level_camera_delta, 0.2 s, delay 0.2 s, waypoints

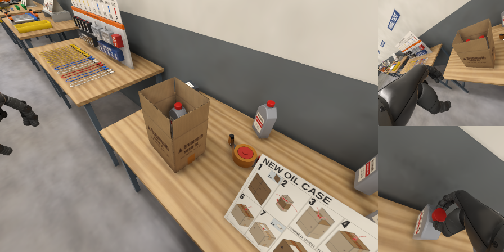R 749 497 374, -8 99 11, 81 0 59, 28, tips 15 25 124, 26 67 126, 6 68 125, -10 43 56, -22 42 51. L -360 264 254, 1 99 14, -9 14 -99, 58, tips 15 -11 124, 24 -83 126, 6 -84 126, -10 -40 66, -21 -39 59. Base. Head 0 43. Camera 1486, 0 69 72, 100 0 0

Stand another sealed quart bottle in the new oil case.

R480440510500500500485t505542480i495476492m499477490r500499500l500500500 L499500499500499500501t500500500i500500500m500500500r500500500l500500500 B500500500 E499500
